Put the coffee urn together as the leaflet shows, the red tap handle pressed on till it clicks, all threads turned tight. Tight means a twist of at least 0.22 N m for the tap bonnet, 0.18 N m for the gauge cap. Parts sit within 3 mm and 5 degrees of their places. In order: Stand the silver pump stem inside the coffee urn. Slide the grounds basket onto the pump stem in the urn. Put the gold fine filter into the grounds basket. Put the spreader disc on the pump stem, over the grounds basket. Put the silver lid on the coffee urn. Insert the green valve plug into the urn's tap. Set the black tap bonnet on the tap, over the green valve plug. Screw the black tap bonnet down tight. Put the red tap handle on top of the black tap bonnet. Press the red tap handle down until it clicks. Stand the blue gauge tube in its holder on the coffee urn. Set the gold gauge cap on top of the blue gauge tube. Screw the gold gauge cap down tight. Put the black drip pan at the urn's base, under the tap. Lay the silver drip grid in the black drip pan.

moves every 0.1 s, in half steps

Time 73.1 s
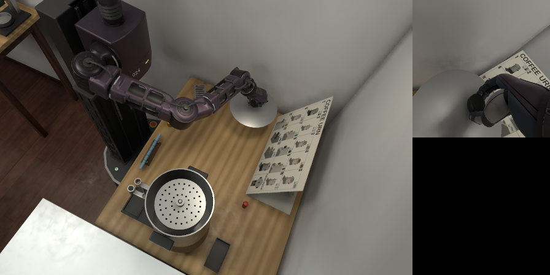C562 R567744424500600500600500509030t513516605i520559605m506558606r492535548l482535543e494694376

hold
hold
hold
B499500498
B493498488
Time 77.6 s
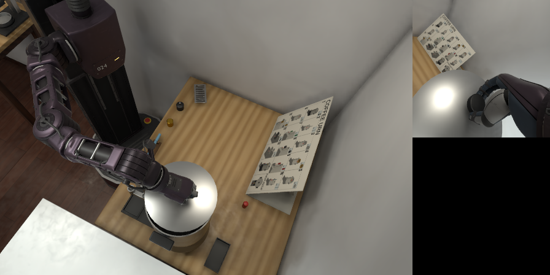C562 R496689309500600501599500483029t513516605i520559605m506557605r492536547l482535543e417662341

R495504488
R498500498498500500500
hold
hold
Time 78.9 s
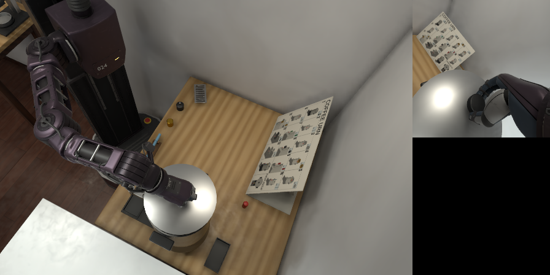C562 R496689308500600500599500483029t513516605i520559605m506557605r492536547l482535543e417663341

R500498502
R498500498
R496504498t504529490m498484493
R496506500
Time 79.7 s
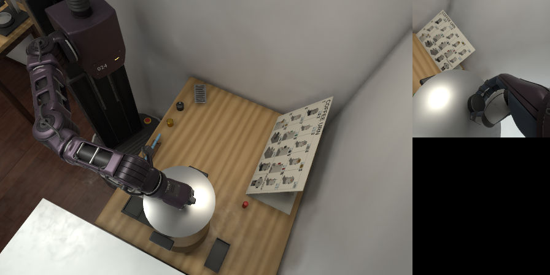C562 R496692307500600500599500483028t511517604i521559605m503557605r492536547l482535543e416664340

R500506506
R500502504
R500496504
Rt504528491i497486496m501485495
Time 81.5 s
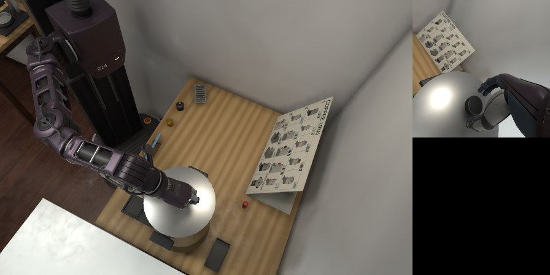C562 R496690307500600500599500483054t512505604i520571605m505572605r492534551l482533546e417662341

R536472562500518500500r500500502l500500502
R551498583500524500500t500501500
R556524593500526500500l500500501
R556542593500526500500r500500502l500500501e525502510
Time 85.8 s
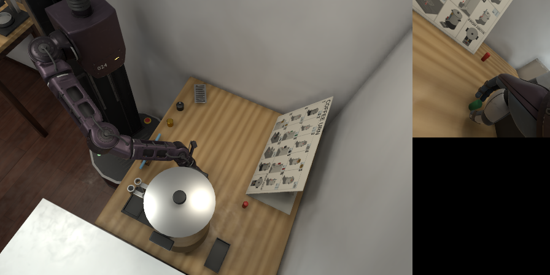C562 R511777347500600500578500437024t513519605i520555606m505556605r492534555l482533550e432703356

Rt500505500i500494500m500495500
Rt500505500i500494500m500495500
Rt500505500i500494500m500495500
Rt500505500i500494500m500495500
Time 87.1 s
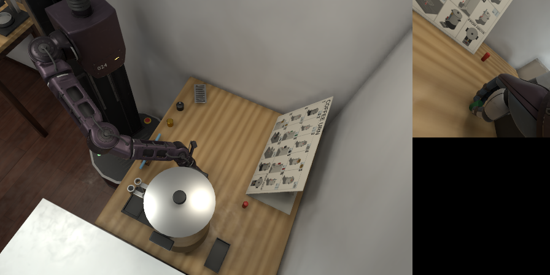C562 R511777347500600500578500437008t512526604i520546606m505549605r492534552l483533547e432703356

Rr500500498l500500498
Ri498494498r500500498
R500488504t502511497r499500498l500501498
R499470508r499500498
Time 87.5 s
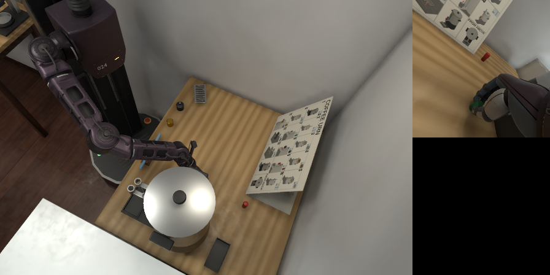C562 R511776347500600500578500437008t512526604i521546606m505548605r492534550l482533545e432703356

R494456526r500501498e493472480
R487450555e491468479
R473448574
R450450573r500501499l500501499
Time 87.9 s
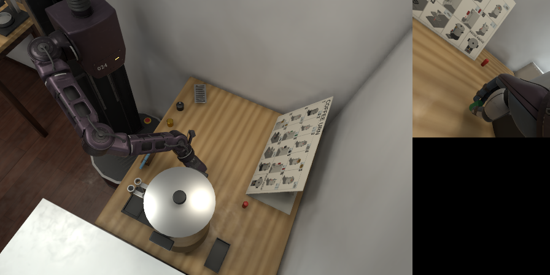C562 R509767356500600500578500437008t512527604i520546606m505548605r492535548l482534544e430697352

R427452553500498500500
R407456520500496500500e429472452
R395460495502494502500e413466449
R393462481502494502500e403466454
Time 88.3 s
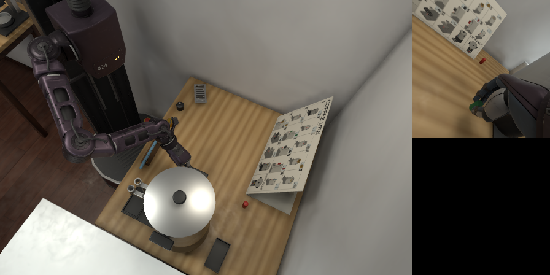C562 R492758361501600500579499439008t512527604i520546606m505548605r492536547l482535543e417692343

R394460477500494502500e397466460
R396458474500494502500e396462468
R400456470500494502500
R404454464500494502500
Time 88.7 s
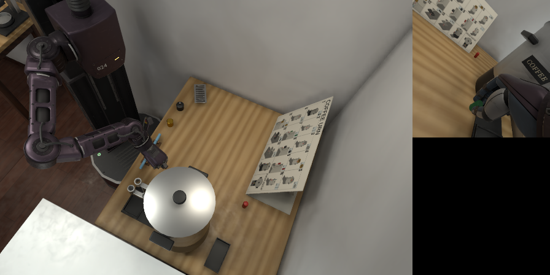C562 R471749355500600500582500442008t512527604i520546606m505548605r492536547l482535543e396685336

R407452458500494502500
R411450453500494500500
R417448447500494500500e381454515
R424444441500492502500
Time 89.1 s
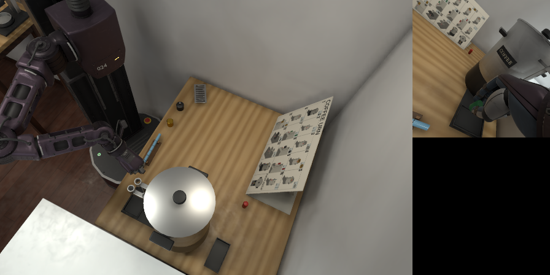C562 R453739345500600499584499446008t512527604i520546606m505548605r492536547l482535543e371677336

R446448433500492502500
R473456426500494500500
R504474436500496500500
R527492454
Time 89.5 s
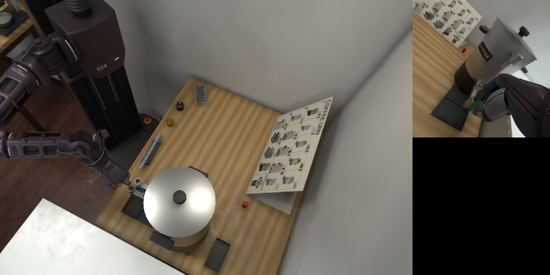C562 R445731333500600500586499449008t512527604i520546606m505548605r492536547l482535543e360672339

R533504476
R523506491
R512502497
hold
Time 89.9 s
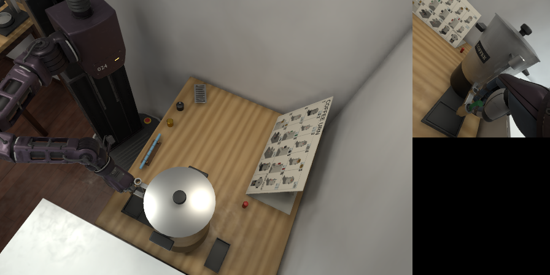C562 R451732328500600500587500450008t512527604i520546606m505548605r492536547l482535543e365672338

hold
hold
R504502502
R508504501
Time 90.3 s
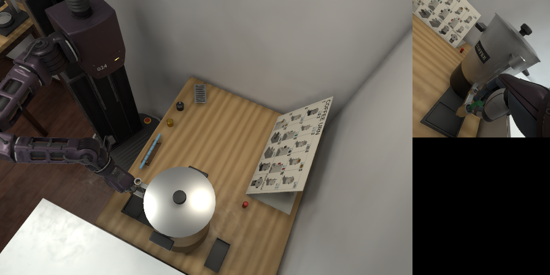C562 R451732328500600500586500450008t512527604i520546606m505548605r492536547l482535543e365672338

R508506501502498502500
R506506502
R502508502500500500500
R500510502
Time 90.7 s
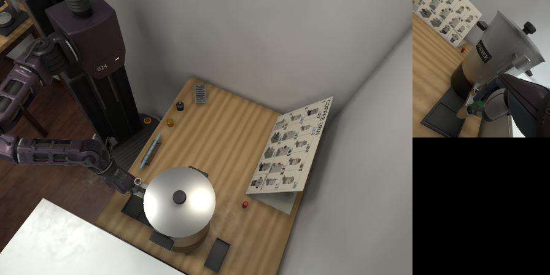C562 R452734328499600500587501450008t512527604i520546606m505548605r492536547l482535543e367672337

R498512502
R500510502
R500508502
hold
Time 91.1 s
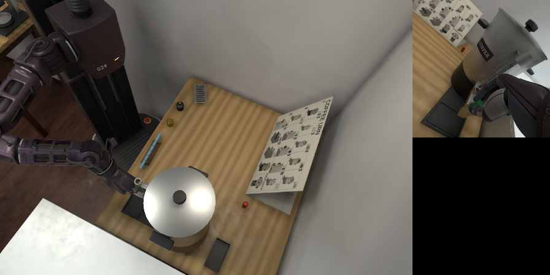C562 R452735328500600500587500450008t513527604i520546606m505548605r492536547l482535543e367673337

hold
R502500502
hold
hold
Rt500511497i498493498
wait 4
R500502500t501508498i499495498m500497499
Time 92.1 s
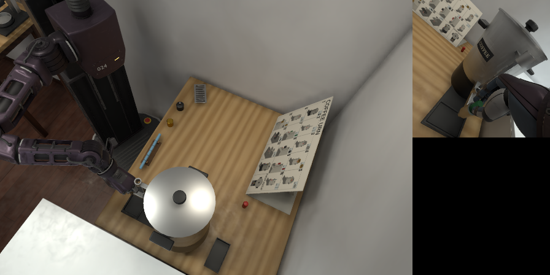C562 R452735328500600500587501450008t512526604i520545606m505548605r492536547l482535543e367673337

R500504500t500503499i500498499m500499499
Rt500499500i500501500m500501500
Rt500497500i500503500m500503500
R502492502t500495500i500505500m500505500
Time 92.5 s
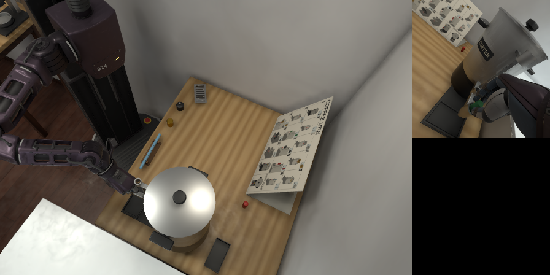C562 R452735328500600500587501450012t512524605i520547606m505550605r492536547l482535543e367673337

R500478502
R498472504t500499500i499507500r500500501l500500501
R496474506t501502500l500499503
R498484506r500498505l500499502
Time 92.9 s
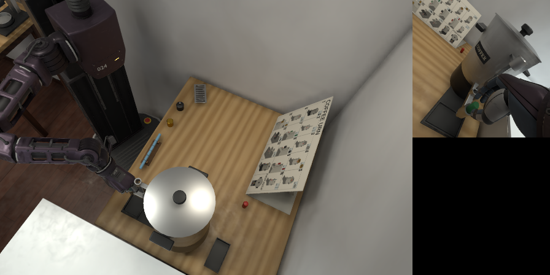C562 R451731328500600500587500450019t512522605i520554606m505554605r492536548l482534544e365672338

R500494504m500501501r500499503l500499504
Rt500501500
Rt500501500r500500502
Rl500500501
Rl500500501
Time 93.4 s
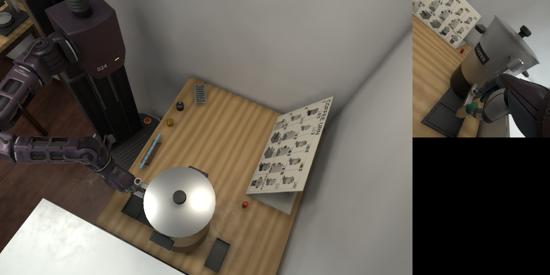C562 R451730328500600500587501450019t513524605i519555606m505555606r492534553l481533548e365672338

Rr500500502
Ri501499500r500500503l501499502
R502500502
hold
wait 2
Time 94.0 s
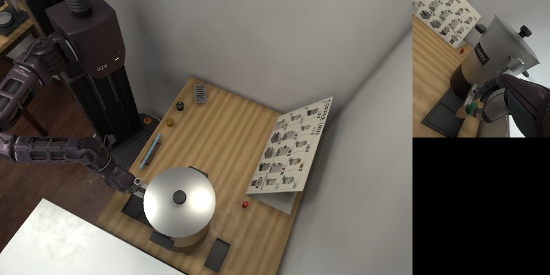C562 R452731328500600500587501450018t513524605i520554606m505555606r492534556l482532550e366672338

Rt500505500i500493500m500494500
hold
Rt500505500m500494499
Rt500501499i499497499m500498499
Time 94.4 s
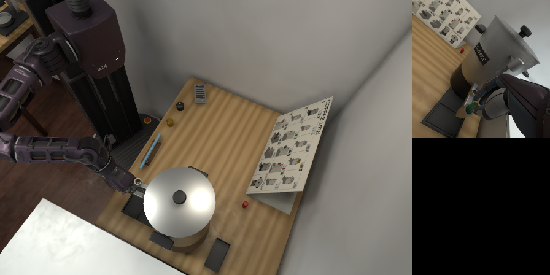C562 R452731328500600500587501450007t513528605i520548606m505549606r492534556l482532550e366672338

R500504502t500506498i499496498m500497498r500500499l500501499
R500508502t500503500i500500499m500499500l500501500
R500512502t500504499i500498499m500499499
R500514504t501507498i499497499m500497499r500500498l500500498
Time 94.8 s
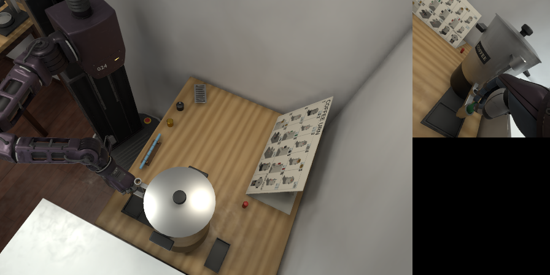C562 R452732328500600500587500450000t513533603i520545604m505546603r492534555l482533550e366672338

R500518504500500500500t501511495i499494498m500495498
R500518502t501508497m500497499r500500498
R500522500t501500500i500499500m500501501r500500498l501500498
R500524502r500500498
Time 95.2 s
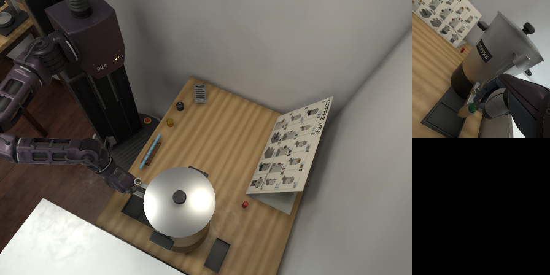C562 R451734328500600500587500450000t512536602i520544604m505543602r492534552l482533547e366673338

R502526502r499500498
R502526500
R502526500
R502526500
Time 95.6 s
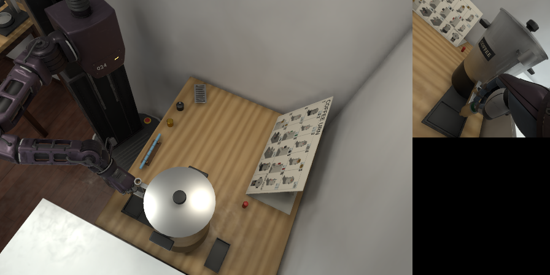C562 R451736329500600499587499450000t512535602i519543604m505543602r491534551l482533546e366674337

R502528500
R502532500
R502534498
R502536498
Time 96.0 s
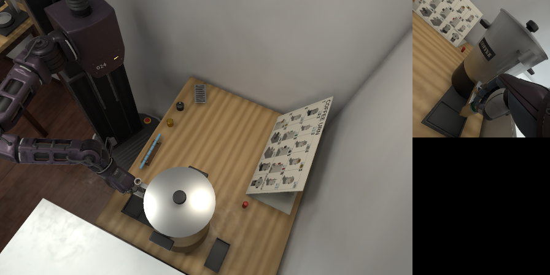C562 R451736329501600499587499450000t512535602i519543604m505543602r491534551l482533546e366675337

hold
hold
hold
R502536498
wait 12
R502538498
hold
R502536498
hold
hold
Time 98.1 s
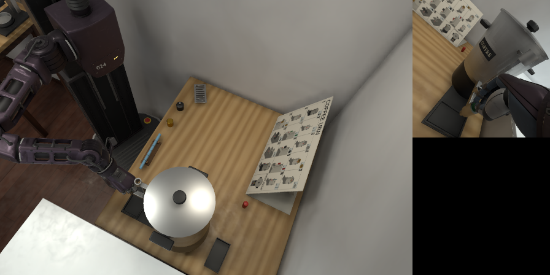C562 R451736329501600499587499450000t511535602i519543604m505542601r491534551l482533546e367675337

R504492498t502500501i500501500m500504503r500501500
R502482502t501495502i500506501m501508503r500500502l500500501
R500470504t500489502i501511501m501511503r500499503l500500503
R489466511t500488502i500512501m500510501
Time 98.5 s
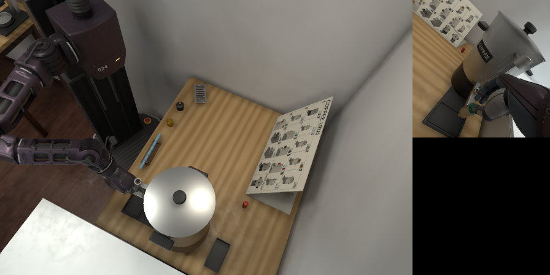C562 R452733329500600500587501450011t512528604i520551605m506552605r491533553l482533548e366674338

R481466513t500492501r500500502
R475478516m500503500l500500501
R481488511i500501500r500500501
R488494507r500500501
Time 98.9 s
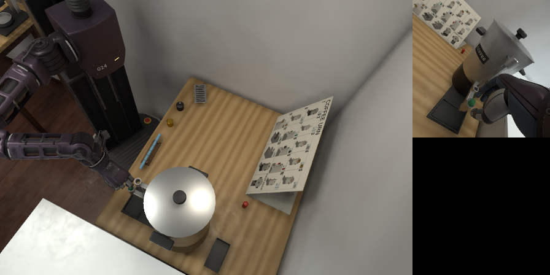C562 R447728331500600500587500450022t513522604i520557605m505556605r492533555l482533550e361672339

R496498504
hold
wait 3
Rt500499500i500502500
Rt500492501i499510502m499494497
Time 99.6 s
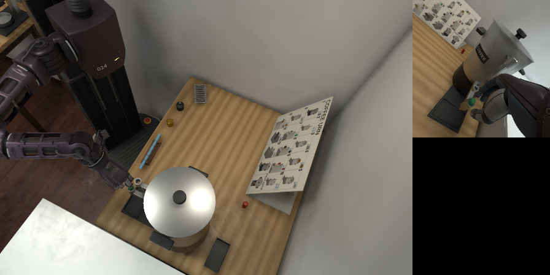C562 R447728331500600500587500450023t513521605i520558605m505556605r492534555l482533550e360672340

Rt500481502i497521502m499484482
Rt500473500i496526499m499482469
Rt500476497i495521496m499490467
Rm500496480
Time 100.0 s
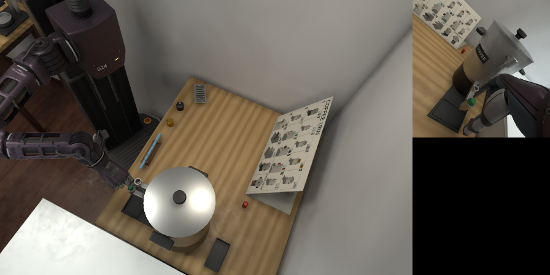C562 R447728331500600500587500450056t512494604i515586605m504538570r492534555l482533550e360672340

Ri497505498m501499490
Rm501499495
hold
hold
Rm500500499
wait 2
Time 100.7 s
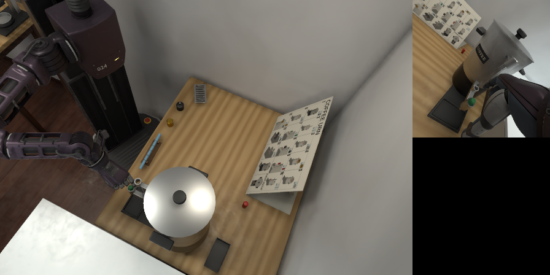C562 R447728331500600500587500450061t512490603i513589604m505537562r492534555l482533550e360672339

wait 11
R511504517500494500500t500503501i500496501
R524512537500486500500t500510502i500490502
R542522560500476500500t500509501i500490501
R555528575500470500500i500493500e557508482
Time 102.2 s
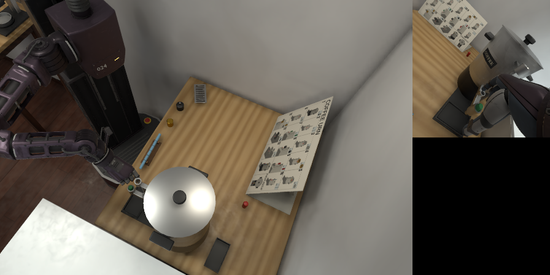C562 R451731337500600500591500458048t513497605i513580605m505537562r492534555l482533550e364673338

R563532584500466500500t500504500i500497500e569508482
R564534590500464500500t500504501i500495501e577510483
R562534592500462500500t500502500i500499500
R556534595500462500500
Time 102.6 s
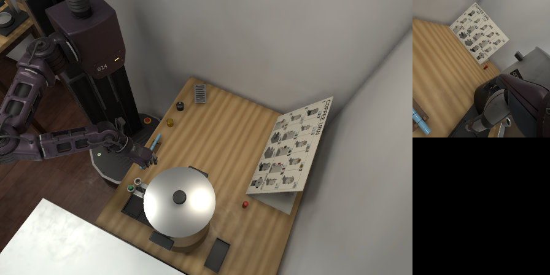C562 R463737355499600500598501482041t513502605i513575606m505537562r492534555l482533550e380675335

R552534597500462498500
R550536601500462498500
R546536601500464500500e589526508
R545536603500462500500
